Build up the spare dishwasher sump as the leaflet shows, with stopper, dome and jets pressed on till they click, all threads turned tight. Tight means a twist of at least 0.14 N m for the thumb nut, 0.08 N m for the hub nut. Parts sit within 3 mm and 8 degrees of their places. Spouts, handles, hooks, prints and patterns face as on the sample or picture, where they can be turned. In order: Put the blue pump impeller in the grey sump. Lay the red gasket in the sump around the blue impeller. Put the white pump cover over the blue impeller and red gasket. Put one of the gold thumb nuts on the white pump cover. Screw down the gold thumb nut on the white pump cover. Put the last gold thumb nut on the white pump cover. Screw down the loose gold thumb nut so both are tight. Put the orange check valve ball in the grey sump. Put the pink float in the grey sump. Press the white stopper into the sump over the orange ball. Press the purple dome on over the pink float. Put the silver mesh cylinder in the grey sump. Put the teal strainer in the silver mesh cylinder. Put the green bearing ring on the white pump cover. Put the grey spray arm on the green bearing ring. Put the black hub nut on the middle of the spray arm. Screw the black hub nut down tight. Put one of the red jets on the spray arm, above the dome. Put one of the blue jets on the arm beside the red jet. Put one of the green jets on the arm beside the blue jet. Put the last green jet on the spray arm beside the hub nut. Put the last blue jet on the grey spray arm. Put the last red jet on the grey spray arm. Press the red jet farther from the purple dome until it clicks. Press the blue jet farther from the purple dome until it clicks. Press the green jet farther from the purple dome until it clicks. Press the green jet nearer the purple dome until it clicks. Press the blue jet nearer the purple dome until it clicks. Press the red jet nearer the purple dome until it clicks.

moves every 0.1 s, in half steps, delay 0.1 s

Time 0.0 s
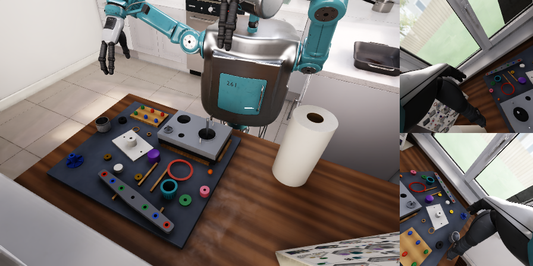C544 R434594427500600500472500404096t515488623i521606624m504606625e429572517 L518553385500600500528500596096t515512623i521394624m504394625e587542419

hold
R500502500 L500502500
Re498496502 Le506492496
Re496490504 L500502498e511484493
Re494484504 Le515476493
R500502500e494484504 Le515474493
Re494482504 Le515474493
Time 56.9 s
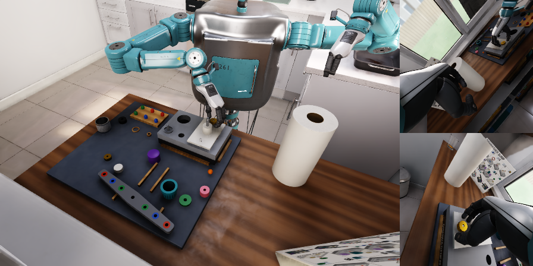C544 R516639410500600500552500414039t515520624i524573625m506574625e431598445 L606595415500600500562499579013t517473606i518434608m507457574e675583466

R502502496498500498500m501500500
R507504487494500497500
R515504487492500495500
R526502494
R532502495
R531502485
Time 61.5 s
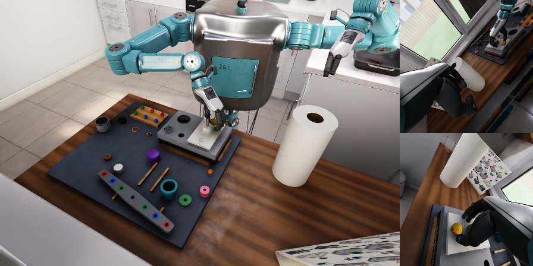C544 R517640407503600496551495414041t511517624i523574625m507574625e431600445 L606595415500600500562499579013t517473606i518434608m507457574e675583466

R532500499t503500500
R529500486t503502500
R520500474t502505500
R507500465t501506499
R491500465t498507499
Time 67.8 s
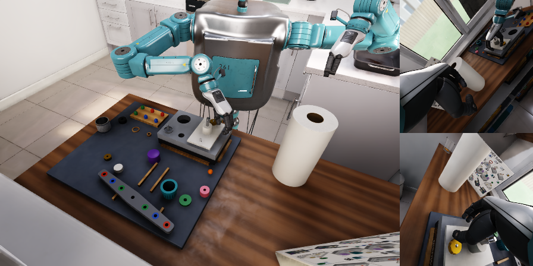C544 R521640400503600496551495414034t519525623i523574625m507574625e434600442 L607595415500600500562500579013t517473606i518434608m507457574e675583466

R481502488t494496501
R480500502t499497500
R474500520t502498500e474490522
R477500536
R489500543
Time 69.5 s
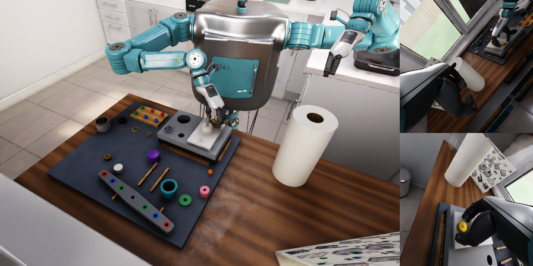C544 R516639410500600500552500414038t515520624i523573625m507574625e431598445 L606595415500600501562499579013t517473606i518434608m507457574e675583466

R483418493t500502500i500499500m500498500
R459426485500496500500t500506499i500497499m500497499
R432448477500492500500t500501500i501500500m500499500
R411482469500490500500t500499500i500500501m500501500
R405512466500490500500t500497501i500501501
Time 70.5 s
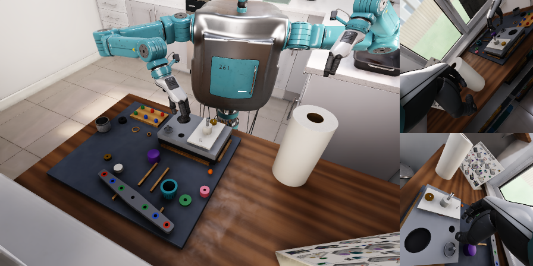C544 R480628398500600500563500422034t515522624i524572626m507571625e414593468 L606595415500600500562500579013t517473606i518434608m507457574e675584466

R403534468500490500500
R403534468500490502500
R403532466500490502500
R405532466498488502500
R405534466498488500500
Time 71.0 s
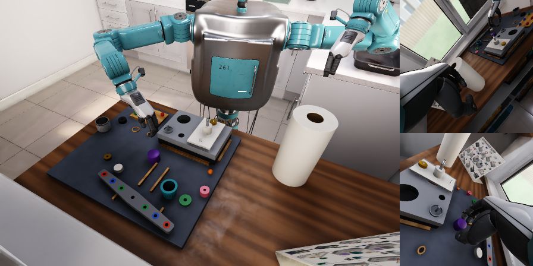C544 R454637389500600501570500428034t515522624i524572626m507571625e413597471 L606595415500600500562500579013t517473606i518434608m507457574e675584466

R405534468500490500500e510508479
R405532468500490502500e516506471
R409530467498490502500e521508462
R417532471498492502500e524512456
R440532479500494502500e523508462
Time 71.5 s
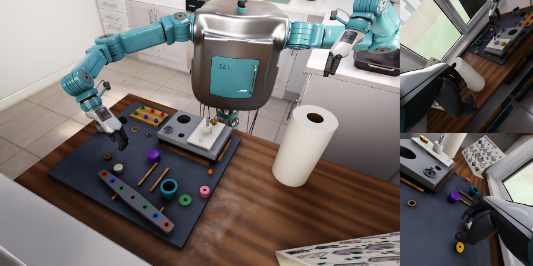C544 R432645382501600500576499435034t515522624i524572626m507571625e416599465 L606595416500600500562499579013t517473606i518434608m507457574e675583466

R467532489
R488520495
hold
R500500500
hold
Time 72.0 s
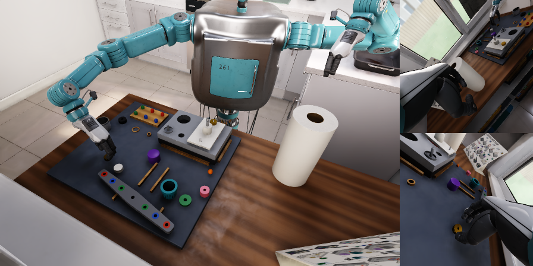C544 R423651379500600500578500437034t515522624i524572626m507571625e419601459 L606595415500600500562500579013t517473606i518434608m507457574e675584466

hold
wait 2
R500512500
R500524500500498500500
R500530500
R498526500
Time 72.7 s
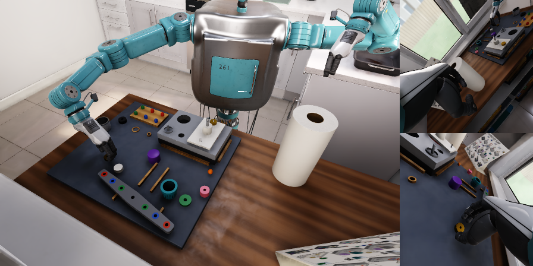C544 R423655379500600500578500437034t515522624i524572626m507571625e420603459 L606595415500600501562499579013t517473606i518434608m507457574e675584466

R500516500498500500500
R500506500
hold
hold
Rt500504500i500496500m500498501
Rt500506500i500494500m500496501
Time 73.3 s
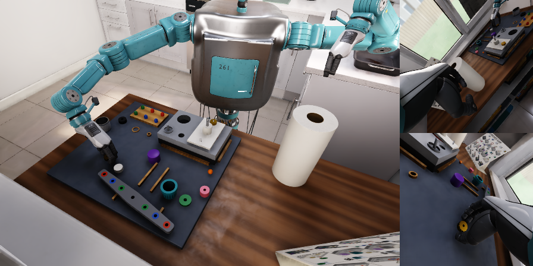C544 R423657379500600499578500437034t515522624i524572626m507571625e420604459 L606595415500600500562499579013t517473606i518434608m507457574e675584466

Ri500494500m500495500
Rt500505500i500494500m500494500
Rt500504500i500494500m500494500
Rt500505500i500493500m500494500
Rt500503499i500498499m500499499
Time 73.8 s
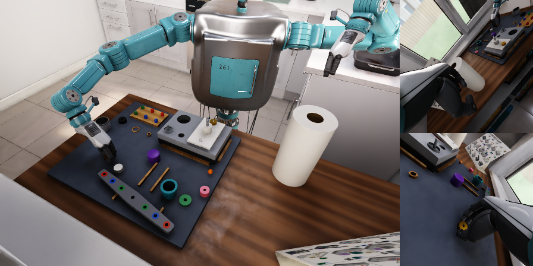C544 R423657379500600500578500437021t515528625i524563626m507564626e420604459 L606595415500600500562499579013t517473606i518434608m507457574e675584466

Rt501508497i499497498m500498498
Rt501513496i499496498m499496497
Ri499494498m499495498
R502496500m500494498
R504480500500498500500
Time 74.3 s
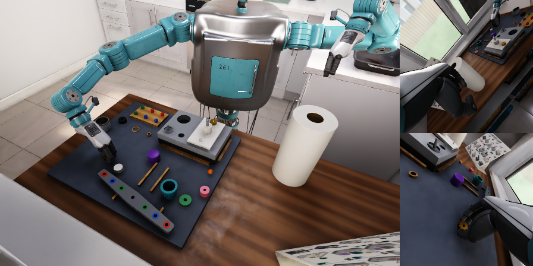C544 R423657379500600500578500437018t515530624i524563625m506564625e420604460 L606595415500600501562499579013t517473606i518434608m507457574e675584466

R514462501500496500500t502511497
R546458504500488500500
R579464508500478500500
R599468510500472500500
R605470509500470500500e507492485
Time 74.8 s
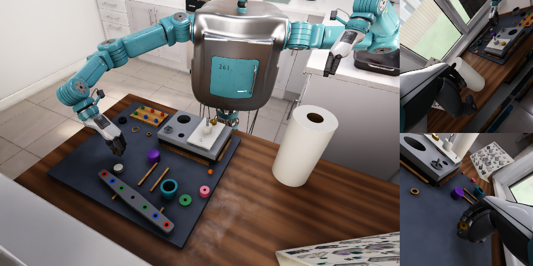C544 R438648380500600499586500449018t515530624i524563625m507564625e419601460 L606595415500600501562499579013t517473606i518434608m507457574e675584466

R607472509500470500500e511490483
R607474511502470498500e516492475
R607474511502470498500e522494470
R607474511502470498500
R607474509500470500500
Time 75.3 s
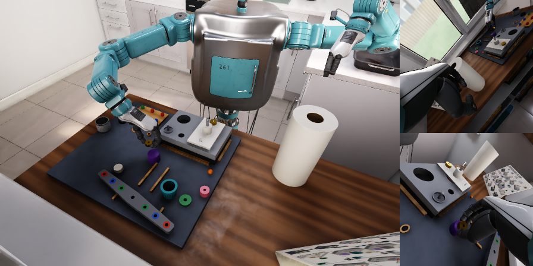C544 R466640382500600500597500474018t515530624i524563625m507564625e424599453 L606595415500600501562499579013t517473606i518434608m507457574e675583466

R607474509500470500500
R607474509500470500500
R607474511500470498500e546488454
R603474510500472498500
R593478508500474500500
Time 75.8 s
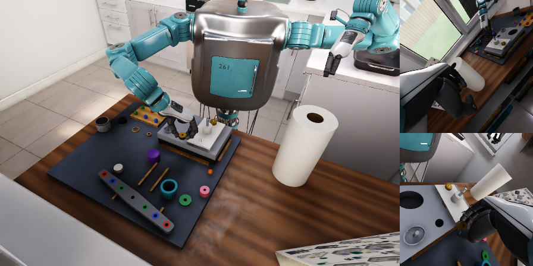C544 R494634385500600500600500502018t515530624i524563625m507564625e435597441 L606595415500600501562499579013t517473606i518434608m507457574e675583466

R565498507500482500500
R536516503500490498500
R512518501
hold
R500500500500500500500
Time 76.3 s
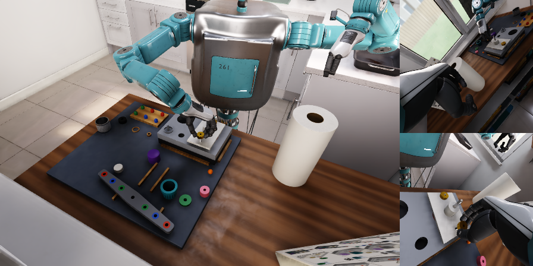C544 R504635386501600500599500511018t515530624i524563625m507564625e441598437 L606595415500600501562499579013t517473606i518434608m507457574e675583466

hold
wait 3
R500502502
R500506502500500502500
R500510502
R500512502
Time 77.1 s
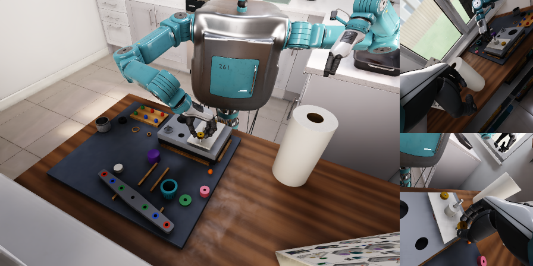C544 R504636386500600500599500511018t515530624i524563625m507564625e441599437 L606595415500600500562499579013t517473606i518434608m507457574e675583466

R500512502
R498512500
R500512500
R500512500
R500512500
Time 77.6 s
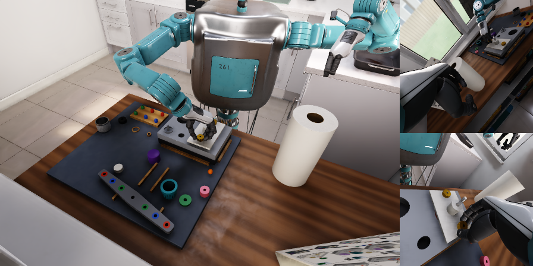C544 R504638386500600500599500511018t515530624i524563625m507564625e441600438 L606595415500600500562499579013t517473606i518434608m507457574e675583466

R500512500
R500508500
R500500500
hold
hold
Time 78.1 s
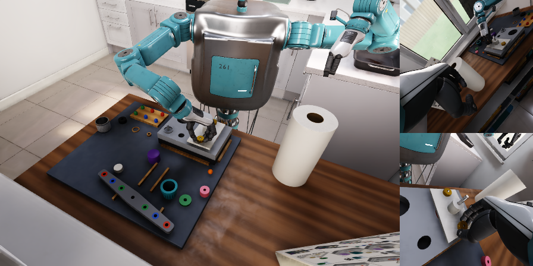C544 R504640386500600500599500511018t515529624i524563625m507564625e441601438 L606595415500600500562499579013t517473606i518434608m507457574e675583466

hold
Rt503511497i499494498
hold
Rm499496498
Rt501505499i499497499m500498499
Rt499500500i500500501m501500500
Rt500499500i500501500m500501500
Rt500498500i500502500m500502500
Rt500498500m500502500
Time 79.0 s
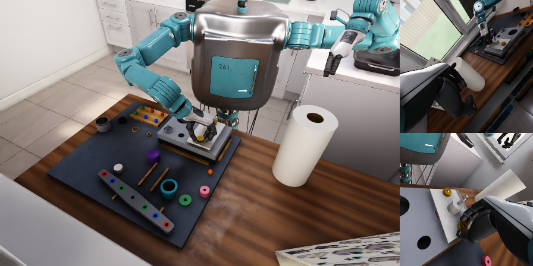C544 R504640386500600500599500511023t515527624i524565625m507566625e441601438 L606595415500600500562499579013t517473606i518434608m507457574e675583466

Rt500497500i500503500m500503500
Rt500493500i500509500m500508500
hold
hold
hold
hold
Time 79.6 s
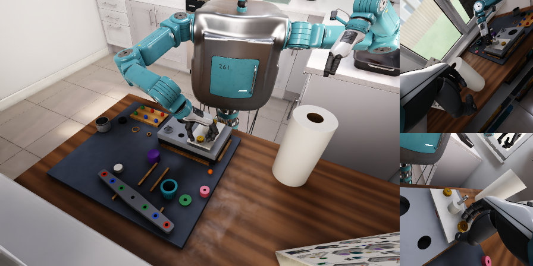C544 R504640386500600500599500511038t515520624i524574625m507574625e441601438 L606595415500600500562499579013t517473606i518434608m507457574e675583466

hold
R504500502500500496500
R514502501501500490500
R517502511501500490500
R516502523
R518500527
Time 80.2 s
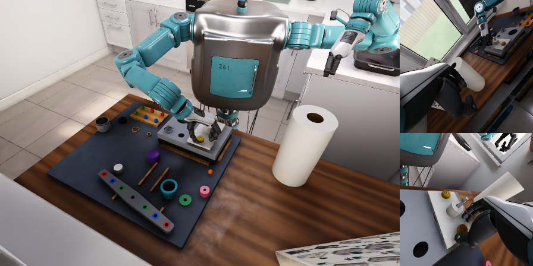C544 R506640387505600500599495511041t514518624i524574625m507574625e441603438 L606595415500600501562499579013t517473606i518434608m507457574e675583466

R528500520
R533500505
R533500491t500504500
R524500476t498505500
R513500467t495504500
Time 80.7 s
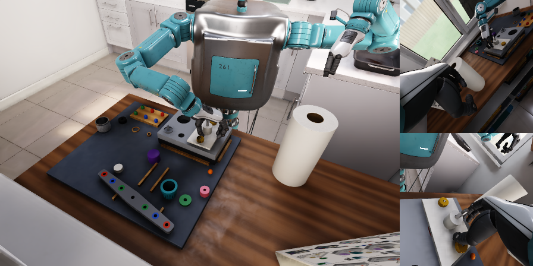C544 R514640390505600501599495510039t520520625i524574625m507574625e442603438 L606595416500600500562500579013t517473606i518434608m507457574e675583466

R497500462t494500500
R481502465t493496500
R470502476t495493500
R463502491t498491500
R464502507t500492501
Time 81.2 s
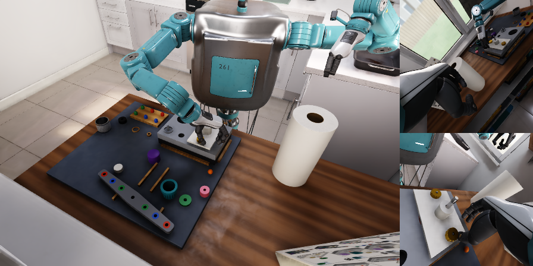C544 R510640383505600500599495511037t511522624i524574625m507574625e446603435 L606595415500600501562499579013t517473606i518434608m507457574e675583466

R472500522t502494501
R486500531e469498519
R501500532t503499500e477498514
R516500527t503501500e489500507
R528500520t503503500
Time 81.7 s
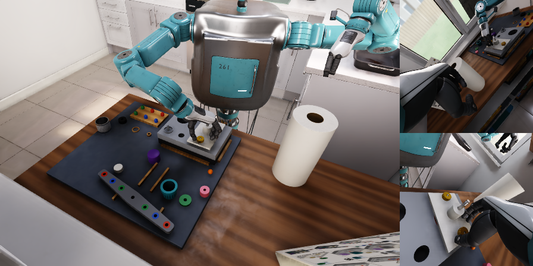C544 R507640389505600500599495511043t513515625i524574625m507574625e440603439 L606595416500600500562499579013t517473606i518434608m507457574e675583466

R533500505
R533500491t501506499
R524500476
R513500467t495505499
R497500462t493501500
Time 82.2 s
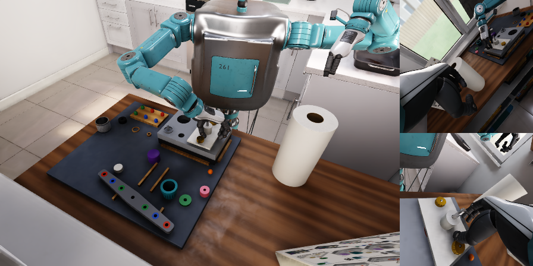C544 R515640387505600501599495510035t520524623i524574625m507574625e445603436 L607595416500600500562500579013t517473606i518434608m507457574e675583466

R481502465t493497501
R470502476t494494501
R463502493t497492501
R465502509t500492501
R474502520t502494501
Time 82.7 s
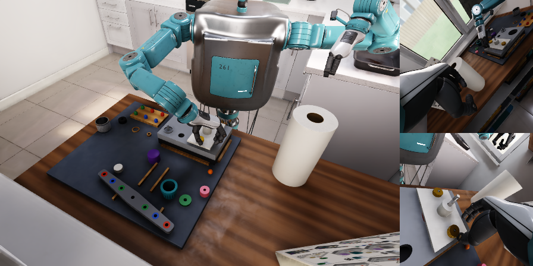C544 R509640383505600500599495511037t511522624i524574625m507574625e446603435 L606595415500600501562499579013t517473606i518434608m507457574e675583466

R488500529t503496501
R501500532t504499500
R514500529t505501500e487498509
R526500520t504502500e500496500
R533500505t503504500e513498491
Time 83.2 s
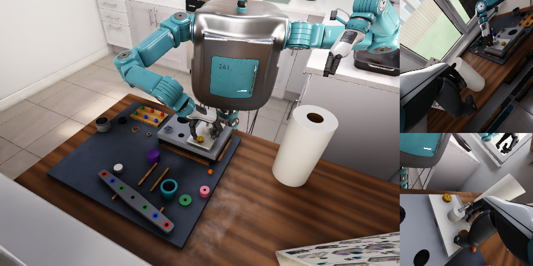C544 R508640390505600500599495511044t515514625i524574625m507574625e440603439 L606595416500600500562499579013t517473606i518434608m507457574e675583466

R533500491t501505500e523500484
R524500478t498506499
R513500467t495506499
R499500462t492503499
R483500465t492498500
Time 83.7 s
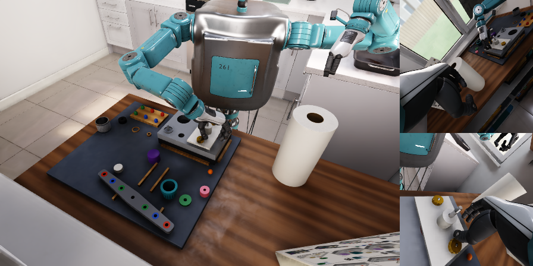C544 R515640385505600501599495510033t518526623i524574625m507574625e446603435 L607595416500600500562500579013t517473606i518434608m507457574e675583466

R470502478t494495501
R463502493t497493501
R466500507t499493501
R474500520t502494501
R486500531t503496501
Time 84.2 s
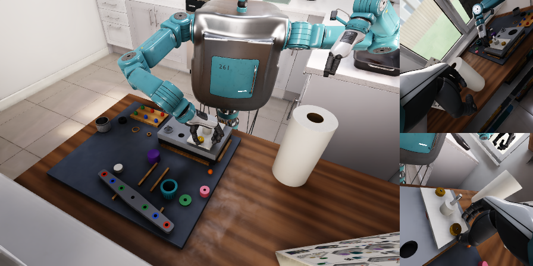C544 R508640384505600500599495511039t511520624i524574625m507574625e444603436 L606595415500600501562499579013t517473606i518434608m507457574e675583466

R501500534t504498501
R514500529t504500500
R526500518t504502500
R533500505t503504499e513496491
R533500491t501505499e523494484
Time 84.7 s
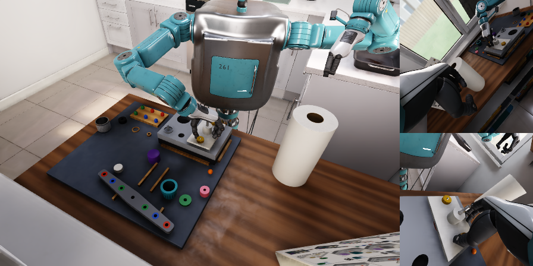C544 R511640391505600500599495511044t518515625i524574625m507574625e441604438 L606595416500600500562499579013t517473606i518434608m507457574e675583466

R526500478t498506499e529494482
R515500467t495505500
R499500462t492502500
R481500465t493498500
R470502478t495495500
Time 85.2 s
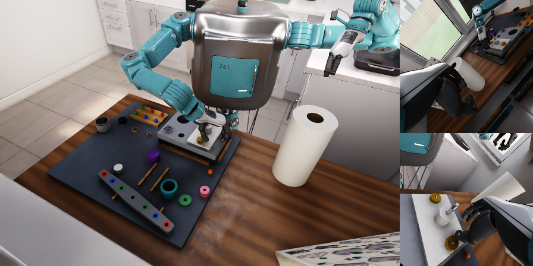C544 R514640384505600501599495510033t515526623i524574625m507574625e447602435 L607595415500600501562499579013t517473606i518434608m507457574e675583466

R463502491t497493501
R464500507t499493501
R472500520t501494501
R480500522500500504500t503496501
R481502510501500508500
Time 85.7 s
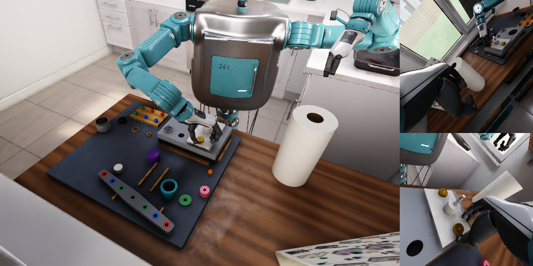C544 R506640385505600500599495511041t511518624i524574625m507574625e443603437 L606595415500600501562499579013t517473606i518434608m507457574e675583466

R484502499499490508500t503501500
R492502499498476504500t502503500
R500500500500468502500
R502500500500466502500
R502500500500474500500
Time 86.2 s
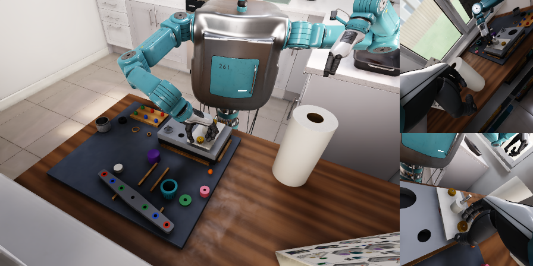C544 R504640386500600500595500530039t515519625i524574625m507574625e446602435 L606595415500600500562499579013t517473606i518434608m507457574e675583466

R500500500500486500500
hold
hold
hold
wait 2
R500500500500516500500e484496505
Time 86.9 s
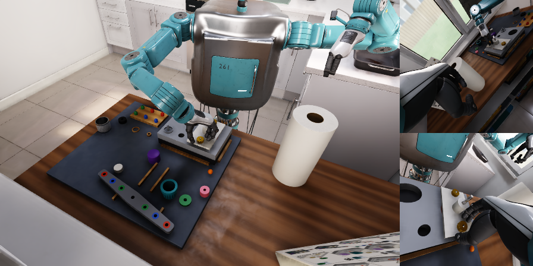C544 R504640386500600500593500536039t515520625i524574625m507574625e448601434 L606595415500600500562499579013t517473606i518434608m507457574e675583466

R500500500500530500500
R500498500500536500500
R502498500500534498500
R510498501502522494500
R516498505501508490500
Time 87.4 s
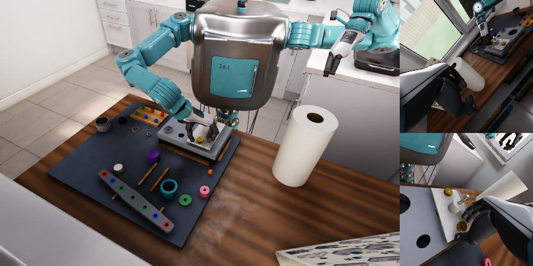C544 R504640386501600500599499512039t515520625i524574625m507574625e442601437 L606595415500600500562500579013t517473606i518434608m507457574e675583466

R517500515501502492500
R514500525
R522500524t501502499
R529500516t501504499
R534500501t500505499
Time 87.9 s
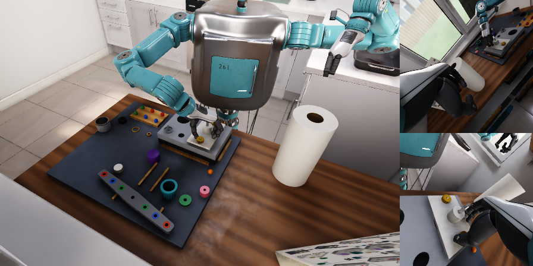C544 R510640390505600501599495510042t517516625i524574625m507574625e440604439 L606595416500600500562499579013t517473606i518434608m507457574e675583466

R531500487t498505499
R522500474t497504499
R509500465t494503500e525490484
R493502464t494500500
R479502470t495497501
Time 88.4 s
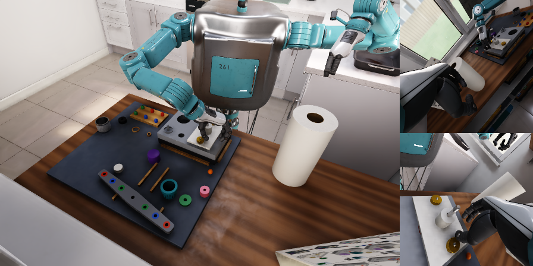C544 R514640385505600501599495510034t515525623i524574625m507574625e446602435 L607595415500600501562499579013t517473606i518434608m507457574e675583466

R470502482t497495501
R468500497t499494501
R471500512t501495500
R478500524t502496500
R490500531t503498500
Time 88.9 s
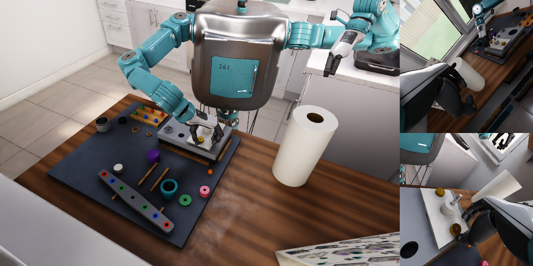C544 R507640385505600501599495510041t511518624i524574625m507574625e442603437 L606595415500600501562499579013t517473606i518434608m507457574e675583466

R503500532t504500500
R516500527t504502500
R528500520t503503500
R533500505t502505500
R533500491t500506500
